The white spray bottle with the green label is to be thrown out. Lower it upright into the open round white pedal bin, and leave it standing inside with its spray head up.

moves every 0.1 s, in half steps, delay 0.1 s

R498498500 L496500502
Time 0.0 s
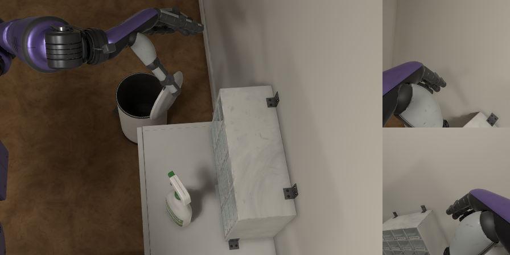C565 R531800269505549587598480505168t526482716i537682718m507683719r478684713l451681680e466861125 L512773425578559482472507404168t526519716i537318718m507317719r478316713l451319680e366811459

R498498500
Li502500500m501500500r500518502l500504502
Li503500500m502500500r501572489l503539511
Li504500500m503500500r503601448l510593492
Lm503500500r504581408l513602442
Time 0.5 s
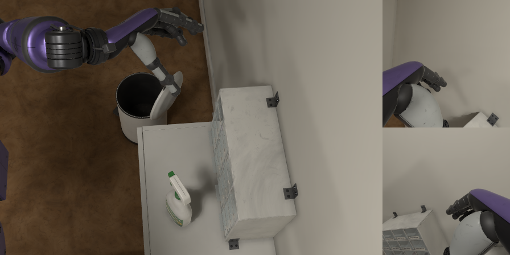C565 R531800269505549587598480505168t526482716i537682718m507683719r478684713l451681680e466861125 L512773425578559481472507404168t526519716i540318718m509317719r478397694l455373690e366811458

Lr504534428l508560421
Lr501506469l502513443
Ll500499481
Lt500499500i500502501m500501500r500499493l501498492
L493504486494506500500t500491502i500512501m500509500
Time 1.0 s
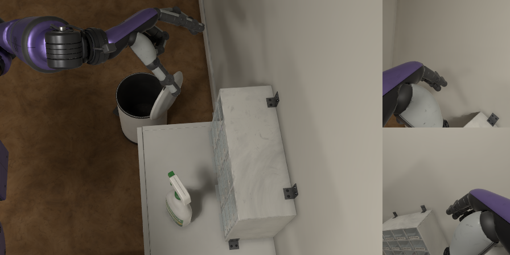C565 R532800269505549587598480505168t526482716i537682718m507683719r478684713l451681680e466861125 L512773425578559482472507404168t526519716i541318719m511317719r482431621l463433608e366811459

L489512468486512501500t500486502i500514501m500512500
L486522447478520503500t500487501i500511500m500512500l500500499
L486532431474528505500i500510499m500512500
L491540418472534505500i500511500m500512500
L495542406472540503500i500511500m500512500e505548476
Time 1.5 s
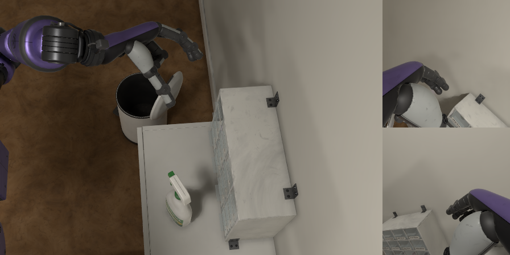C565 R531800269505549587598480505168t526482716i537682718m507683719r478684713l451681680e466861125 L509780409570556456454488412136t527501719i541341719m511338719r483430616l463432604e367823453

L500544396476542503500t500496498i500512500m500512500
L506542392482542501500t500490500i500511500m500512500
L510538390488540502500t500488500i500512500m500512500
L514534390496538500500t500488500i500512500m500512500
L512526400504534500500t500489500i500512500m500512500
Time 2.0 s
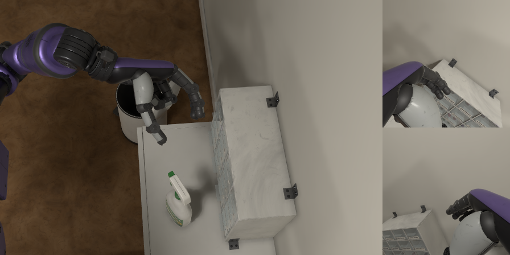C565 R532800269505549587598480505168t526482716i537682718m507683719r478684713l451681680e466861125 L511791378545550426426475438104t526489718i541360720m511358719r483430616l463432604e369830450

L509518414510528502500t500489500i500512500m500512500
L507514426516522503500t500489500i500505500m500512500
L504510438516516501500t500489500i500505500m500505500
L499504460514510501500t500489500i500504500m500504500
L497500476512506500500t500489500
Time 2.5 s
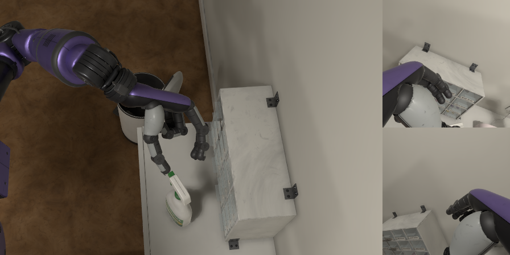C565 R532800269506549587598480505168t526482716i537682718m507683719r478684713l451681680e466861125 L512797359527562426415479451072t526471718i541373720m511372719r483430616l463432604e378810459

L497498484512504500500t500499500
L497500482512504500500t500492499i500505499m500505499r500499496l501499497
L497500480514504501500t500496500i501500500m501500500r500500499l501500500e560492496
L497500480514504501500t500492499i500502499m500503499r500500498l500500499e572510489
L499498480512506502500t500499500i500497500m500498500r500500502l500501502e579514485
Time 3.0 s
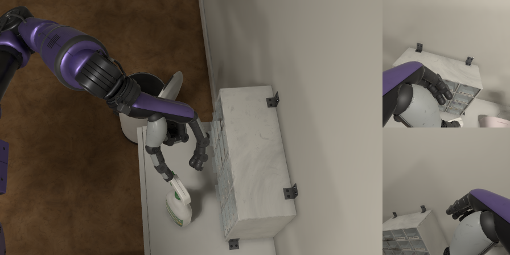C565 R531800269506549587598480505168t526482716i537682718m507683719r478684713l451681680e466861125 L512798354522572434414483453059t527462717i542376719m511376719r483430615l463432603e388801461

L499498482514506505500t500501500l500500501
L497496484516504505500i500498501
L495496484518502505500
L495496484520504505500
L497496482522504505500
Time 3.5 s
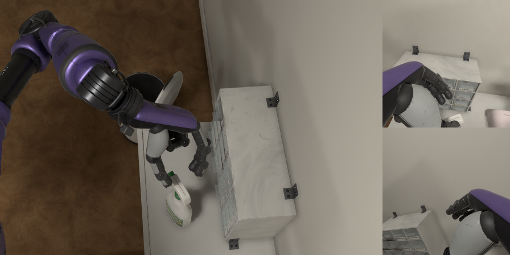C565 R531800269506549587598480505168t526482716i537682718m507683719r478684713l451681680e466861125 L512798350517582446413486453062t527462717i541374720m511374719r483430616l462432604e407800457

L497496484524504507500
L495494484524502509500
L494494488522502509500e587480465
L494494492518502507500e561476476
Le533488485
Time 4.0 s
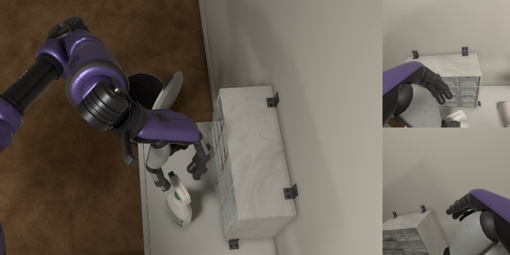C565 R532800269505549587598480505168t526482716i537682718m507683719r478684713l451681680e466861125 L511799348511592463413491451062t527462717i541374720m511374719r483430616l462432604e428794450

hold
hold
hold
hold
hold
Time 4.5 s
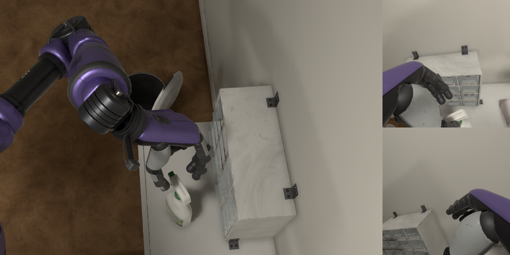C565 R531800269505549587598480505168t526482716i537682718m507683719r478684713l451681680e466861125 L510798348510593464413490451062t527462717i541374720m511374719r483430616l462432604e429793449

L496496498
L494496498
hold
L496496500
hold
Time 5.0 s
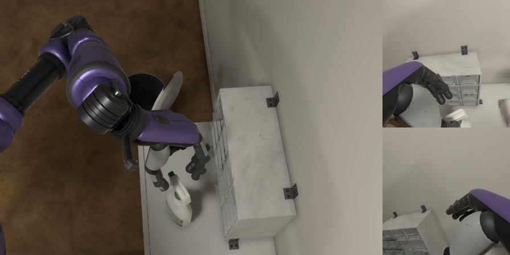C565 R531800269505549587598480505168t526482716i537682718m507683719r478684713l451681680e466861125 L510798348510593464413491451062t527462717i541374720m511374719r483430616l462432604e429793450

Li500502500
L498510496t500495501i500506500m500504501e502504496
L502528492e490496504
L504544488500500500500t500495500i500506500m500505500e482488511
L504550488t500499500i500501500m500501500e480488511
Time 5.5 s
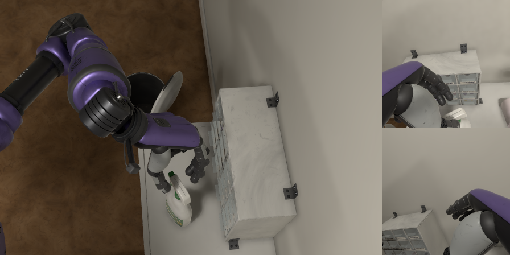C565 R531800269505549587598480505168t526482716i537682718m507683719r478684713l451681680e466861125 L511804347509593464413490451051t527457718i541381720m511379719r483430616l462432604e426791451

L504550488t500492498i500504499m500504499r500500498l501500499e486506505
L504542490t499496500i500502500m500504500r500500499l501500500
L502536492t500494499i500504499m500503499r500500498l501500499
L500528494500498500500t500502500i500499500m500499500r500500501l500500501
L500516496t500502500i500499500m500500501
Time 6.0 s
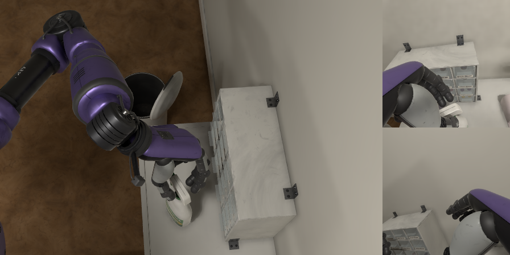C565 R531800269505549587598480505168t526482716i537682718m507683719r478684713l451681680e466861125 L513815344509593464413490451041t527451717i541385719m511382719r483430615l463432603e423792453

Lm500500501
Lm500501500
L496498500
hold
hold
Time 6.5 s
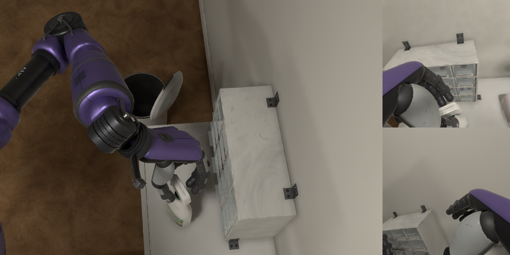C565 R531800269505549587598480505168t526482716i537682718m507683719r478684713l451681680e466861125 L513816344509593464413490451044t526454717i541383719m511383719r483430616l463432604e423793452

Lt500496500i500504500m500505500
hold
Lt500496500i500504500m500505500
Lt500497500i500504500m500505500
Lt500497500i500504500m500505500
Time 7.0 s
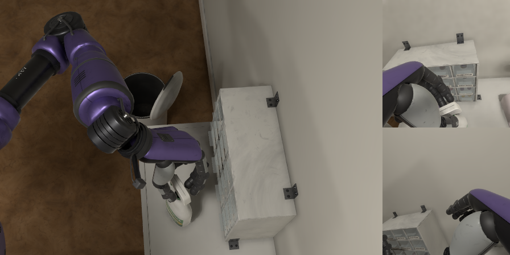C565 R531800269505549587598480505168t526482716i537682718m507683719r478684713l451681680e466861125 L513816344509593464413490451033t527449717i541388719m511389719r483430616l463432604e423793452

Lt500497500i500504500m500505500
Lt500497500i500504500m500505500
Lt500496500i500504500m500505500
Li500504500m500501500
Lt499496500i500504500
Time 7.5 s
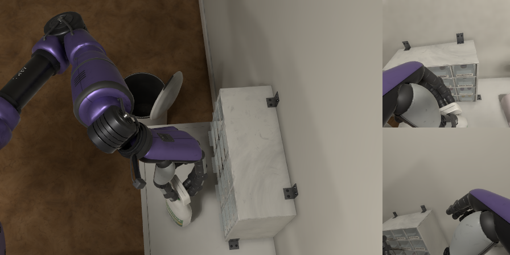C565 R531800269505549587598480505168t526482716i537682718m507683719r478684713l451681680e466861125 L513816344509593464413490451023t527444718i541395719m511396720r483430616l463432604e423793452

Lt499500500i500499500m500501499
Lt501490497i499504498m500507497r500499497l501500498
Lt502479493i498510496m499512495r500500495l501499495
Lt503473491i498514496m499515494r500500495
Li498513496r500500495l501499496
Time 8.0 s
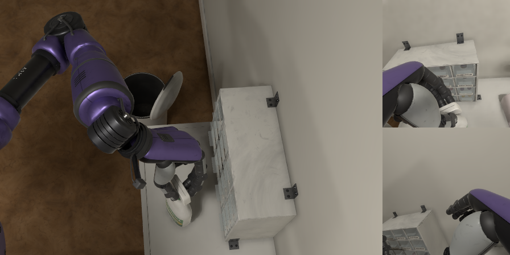C565 R532800269505549587598480505168t526482716i537682718m507683719r478684713l451681680e466861125 L513816344509593465413490451019t527441717i541396719m511397719r483430611l463431600e423793452

Lr500500495l501499496
Lr500499495l501499496
Lr500499495l500499496
Lr499499495l500499496
L498494500r499499495l500499496
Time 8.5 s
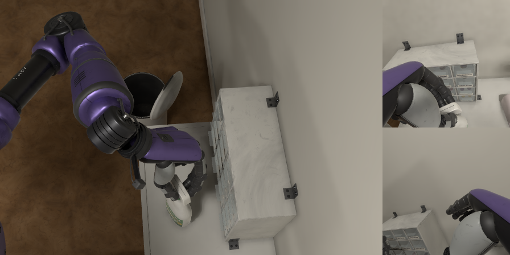C565 R532800269505549587598480505168t526482716i537682718m507683719r478684713l451681680e466861125 L513816344510593465413490451018t527441717i541397719m511397719r483429603l463429593e423793452

L498480504
L498466512500496500500r500498497l500499497
L497452530500490500500
L496446548500484500500r499498498l500499498
L496448568500478500500r499497499
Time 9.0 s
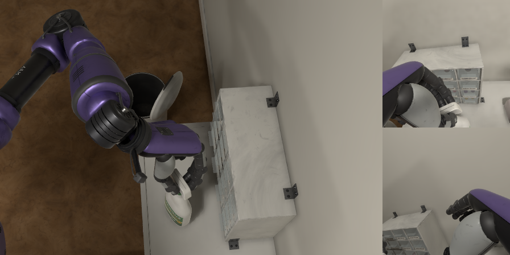C565 R532800269505549587598480505168t526482716i537682718m507683719r478684713l451681680e466861125 L513809350512593465417490445018t527441717i541396719m511397720r483427599l462427589e422789454

L497456582500472500500
L499460594500466500500e467462519
L498464602500462502500e463452521
L496466606502460502500
L494472606502460500500
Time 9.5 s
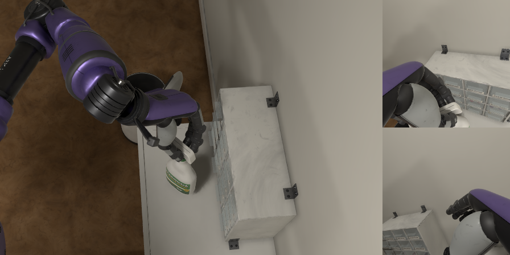C565 R531800269505549587598480505168t526482716i537682718m507683719r478684713l451681680e466861125 L514800375522593469438489422018t527441717i541396719m511397719r482425598l461427589e409779460

L494478606502460500500e486492505
L492480608502462502500e480476507
L492484610504462502500e482480507
L490490612504462500500e482490505
L486500612504464500500
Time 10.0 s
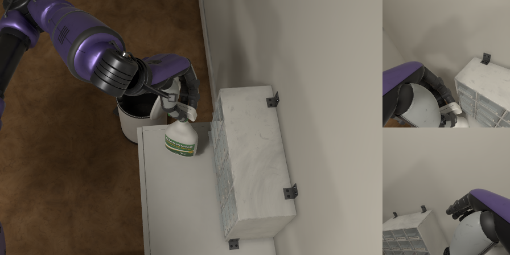C565 R531800269505549587598480505168t526482716i537682718m507683719r478684713l451681680e466861125 L513798404531593478468489406018t526441717i541396719m511397719r482425598l461427589e396773463

L486504612504468500500
L482510609504470500500
L478516609504472500500
L476524607502476500500
L474532605502480500500
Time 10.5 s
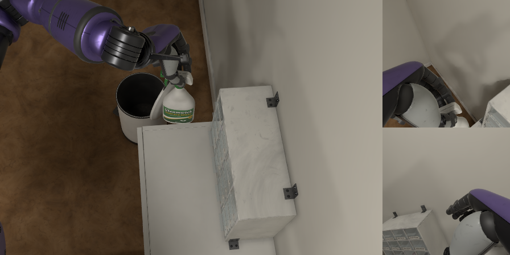C565 R532800269505549587598480505168t526482716i537682718m507683719r478684713l451681680e466861125 L509804436535593487494488401018t526441717i541396719m511397719r482425598l461427589e379770466

L472538601504484498500
L468542597504486498500
L467548595504490498500
L467556593504492498500
L465560589
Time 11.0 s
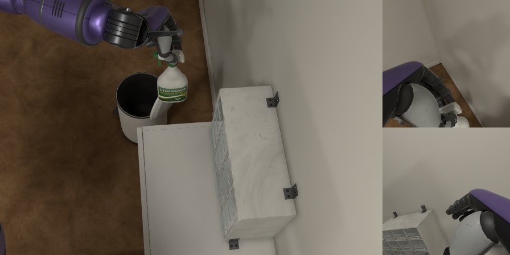C565 R531800269505549587598480505168t526482716i537682718m507683719r478684713l451681680e466861125 L503817460536593490502489401018t527441717i541396719m511397719r482425598l461427589e358762465

L463564583e470490495
L463568579502500498500e474494495
L463572575502502498500
L463574573504504498500
L463578569504504500500
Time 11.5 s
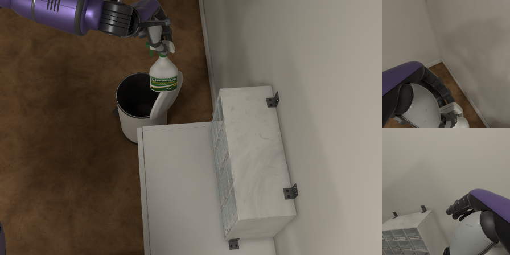C565 R531800269505549587598480505168t526482716i537682718m507683719r478684713l451681680e466861125 L495838480535593489499488401018t526441717i541396719m511397719r482425598l461427589e343755462

L464580565504504498500
L464584561504506498500
L466588555504506498500
L466590553504506498500
L468592547504508500500
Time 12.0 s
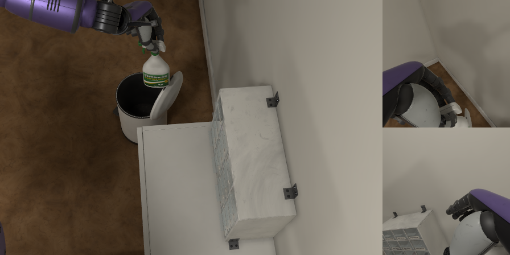C565 R532800269505549587598480505168t526482716i537682718m507683719r478684713l451681680e466861125 L487862496535593486491489401018t526441717i541397719m511397719r482425598l461427589e339751460

L470594543502508500500
L473618533502506502500e547544518
L481622531504506500500
L483604523504506498500
L479582519504502500500
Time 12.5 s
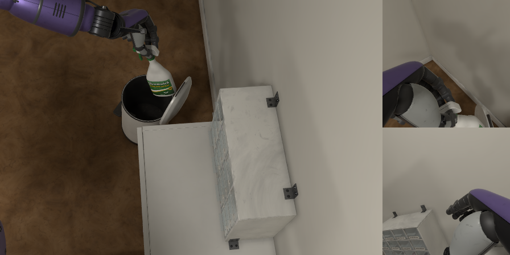C565 R532800270505549587598480505168t526481716i537682718m507683719r478684713l451681680e466861125 L481890506534593482482488402018t527442717i541397719m511398719r482425598l461427589e344755462

L484570513504500500500
L492564508504500500500
L496558506504500500500
L496548502
L494536502
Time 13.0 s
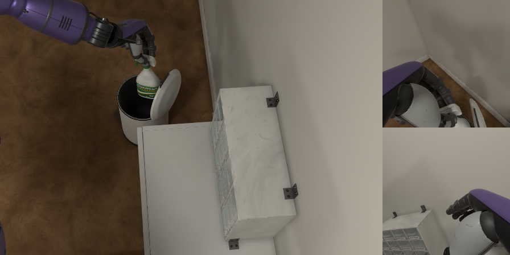C565 R532800269505549587598480505168t526481716i537682718m507683719r478684713l451681680e466861125 L479908509533593483479489403018t526442717i541398719m511397719r482425598l461427589e351761464

L494526500
L496512498
hold
L500492498500500500500
hold
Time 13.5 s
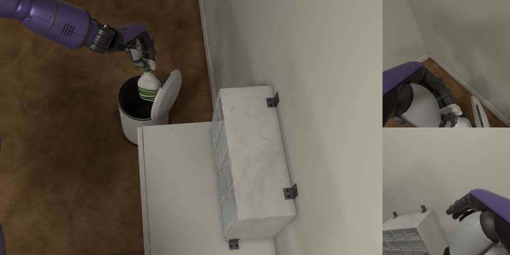C565 R532800269505549587598480505168t526481716i537682718m507683719r478684713l451681680e466861125 L479912509533593484480490403018t526442717i541398719m511397719r482425598l461427589e353764464

hold
L494502498502502500500
L494508494504504502500
L492518490506506504500
L490526490508508506500
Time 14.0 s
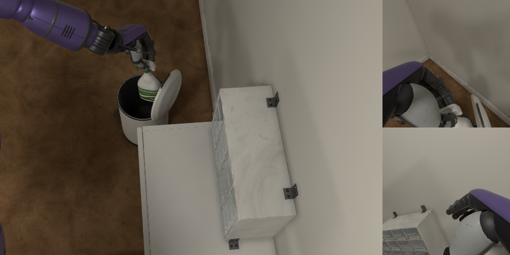C565 R532800269505549587598480505168t526481716i537682718m507683719r478684713l451681680e466861125 L478915509531594485477492403018t526442717i541398719m511397719r482425598l461427589e354765464

L488538488508510506500
L490550490508512506500
L492570492506514504500
L496586494504514502500
L494594498502512500500
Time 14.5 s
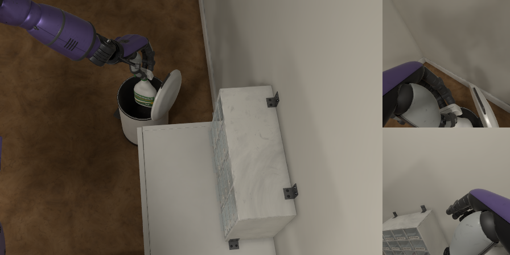C565 R532800269505549587598480505168t526481716i537682718m507683719r478684713l451681680e466861125 L476933507524596487465496406018t526442717i541398719m511397719r482425598l461427589e362773465

L496592500502512498500
L496590502504512498500
L496590502504510500500
L496590502504508500500
L498590502506508498500
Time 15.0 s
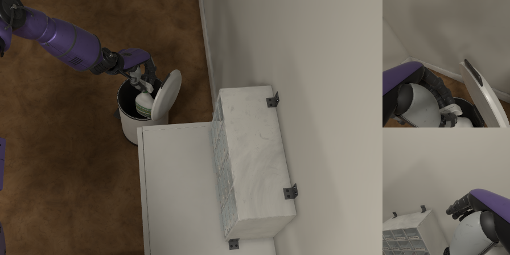C565 R532800269505549587598480505168t526481716i537682718m507683719r478684713l451681680e466861125 L476959506522596482453494412018t526442717i541398719m511397719r482425598l461427589e374791464

L496590500506506498500
L496590500506502498500e543602474
L496586500e533602467
L498580500506498498500e525602463
L494570502e515600461
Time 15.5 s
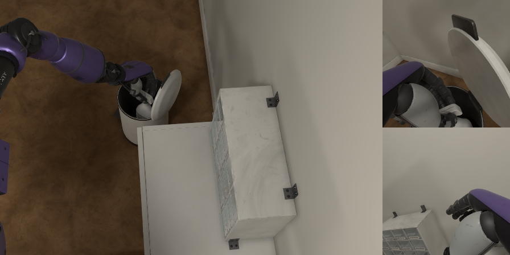C565 R531800269505549587598480505168t526481716i537682718m507683719r478684713l451681680e466861125 L476987506520596481448494415018t526442717i541398719m511397719r482425598l461427589e379815457

L496562500e512596456
L496554500e516586457
L496548502e522576459
L496538502e523564463
L498530500t504474491i498510496m499515493e523556467
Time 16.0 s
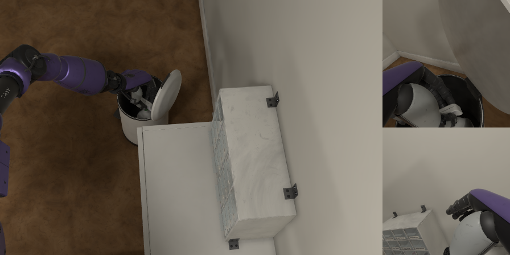C565 R532800269505549587598480505168t526481716i537682718m507683719r478684713l451681680e466861125 L476999506521596481448494415018t526442717i541398719m511397719r482425598l461427589e380835446

L498520502e525544471
L498516500e525536477
Le523522485
L496498498
hold
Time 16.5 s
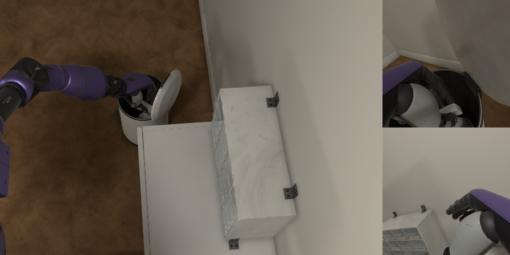C565 R532800270505549587598480505168t526481716i537682718m507683719r478684713l451681680e466861125 L477999507521596483449496414018t527441717i541397718m511397719r482425598l461427589e381842442

L494494500
hold
hold
hold
L496496496
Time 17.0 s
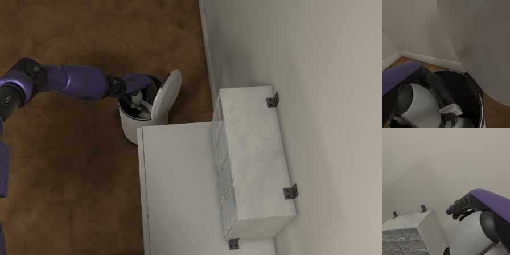C565 R532800269505549587598480505168t526481716i537682718m507683719r478684713l451681680e466861125 L476999507522596484449497414018t527441717i541397718m511397719r482425598l461427589e380842442

hold
hold
hold
hold
L494500498
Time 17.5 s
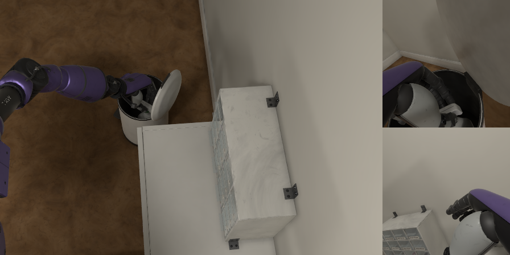C565 R532800269505549587598480505168t526481716i537682718m507683719r478684713l451681680e466861125 L476999507522596484449497414018t527441717i541397718m511397719r482425598l461427589e380842442

L494504498
L496506498
L496506498
L498504498
L496506498
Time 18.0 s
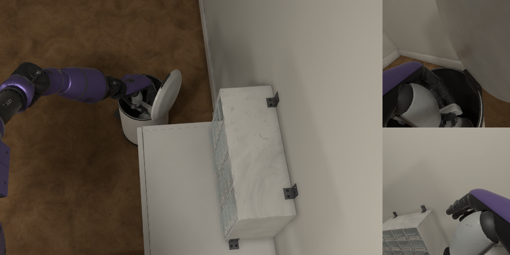C565 R532800269505549587598480505168t526481716i537682718m507683719r478684713l451681680e466861125 L476999507522596483449497414018t527441717i541397718m511397719r482425598l461427589e382846439

L496492498
L494490498
hold
hold
hold
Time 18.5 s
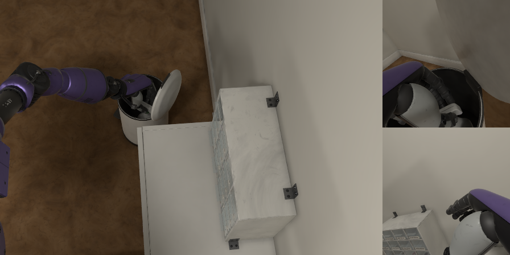C565 R532800269505549587598480505168t526481716i537682718m507683719r478684713l451681680e466861125 L476999507522596484449497414018t528441717i541396718m511397719r482425598l461427589e381845439

Lt502475492m499515493
L496498498t501482495i499508498m499511495
L494502496t500495499i500502500m500503499
L496502496t500501500i500499500m500499500l500500501
L494500498t500502500i500497500m500498500l500500501
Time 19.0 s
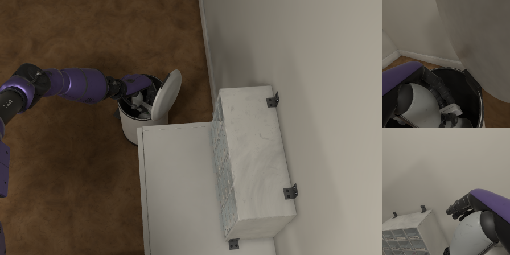C565 R531800269505549587598480505168t526481716i537682718m507683719r478684713l451681680e466861125 L476999507522596484449497414021t527443717i541396719m511397720r482425598l461427589e382846439

Lt500502500i500496500m500496500l501500500
Lt500503500i500495500m500495500r500501501l501500500
L496498496t499513500i500487500m500485500r500500505l500501503
L496482496t499523500i500482501m500480500r500503510l501503509
L496462498t499522499r500502506l501502506
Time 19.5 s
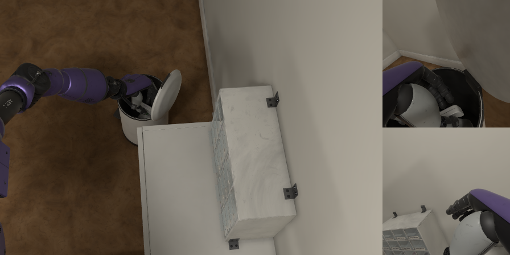C565 R532800269505549587598480505168t526481716i537682718m507683719r478684713l451681680e466861125 L477999507522596484450497414052t527458718i541380719m511380719r482426604l461429594e381844440

L494442500t500507500i501493500r500505507l502503508
L494428498t500497501r500503506l502502506
L490416496t500495501l502502505
L486406495t500497500r500500503l501500503
L478400499498502502500r500499503e500392548
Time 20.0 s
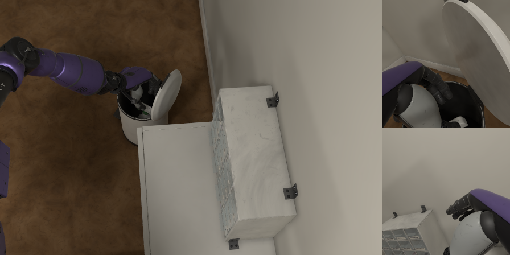C565 R531800269505549587598480505168t526481716i537682718m507683719r478684713l451681680e465861125 L477985507523597488451500413065t526464718i542373719m511373719r483431613l463432603e373821454

L468406505500502502500e497398540
L458418510504502502500
L451432516508500504500
L451446516510500502500
L457456516508500502500
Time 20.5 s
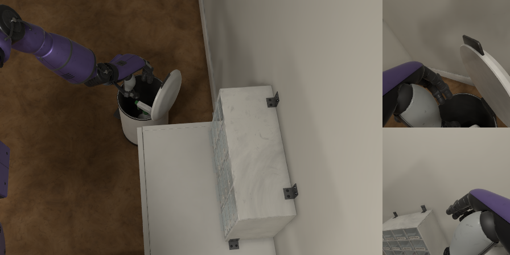C565 R531800269505549587598480505168t526481716i537682718m507683719r478684713l451681680e466861125 L468963511522598500453510412064t526463718i542373719m511373719r483430615l463432604e367797462

L463468515506500502500
L474474513504500502500
L482486507502500502500
hold
hold
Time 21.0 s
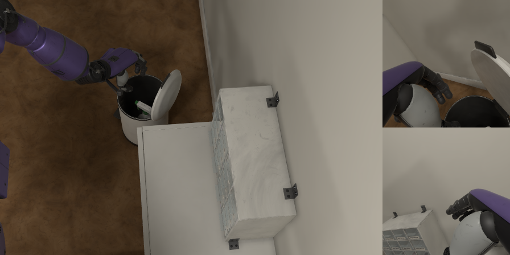C565 R531800269505549587598480505168t526481716i537682718m507683719r478684713l451681680e466861125 L463958513521598505454514413064t526463718i542373719m511373719r483430615l463432604e365791464

R498498500
hold
hold
hold
L498498502
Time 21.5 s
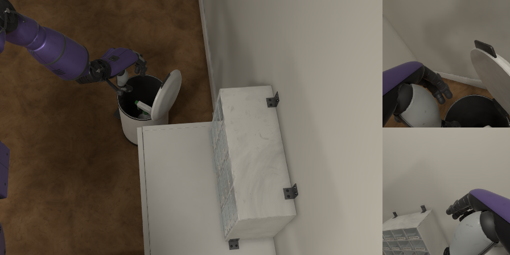C565 R532800269505549587598480505168t526481716i537682718m507683719r478684713l451681680e466861125 L463958513521598504453514413064t526463718i542373719m511373719r483430615l463432604e365791464

hold
hold
hold
hold
hold
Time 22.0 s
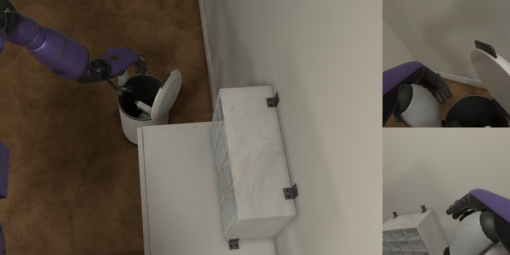C565 R532800269505549587598480505168t526481716i537682718m507683719r478684713l451681680e466861125 L463958514521598504453514413064t526463718i542373719m511373719r483430615l463432604e365791464

hold
hold
hold
hold
hold
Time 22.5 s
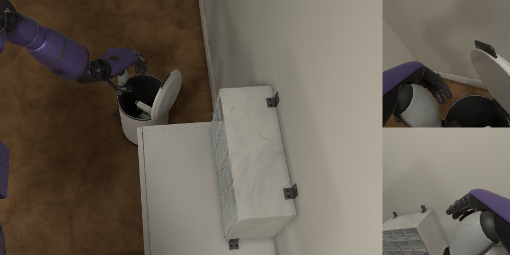C565 R532800269505549587598480505168t526481716i537682718m507683719r478684713l451681680e466861125 L463958514521598504453514413064t526463718i542373719m511373719r483430615l463432604e365791464

hold
hold
hold
hold
hold
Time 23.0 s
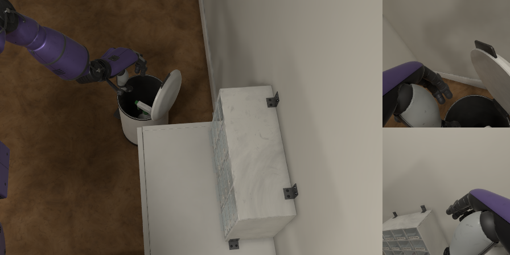C565 R532800269505549587598480505168t526481716i537682718m507683719r478684713l451681680e466861125 L463958514521598504453514413064t526463718i542373719m511373719r483430615l463432604e365791464

done
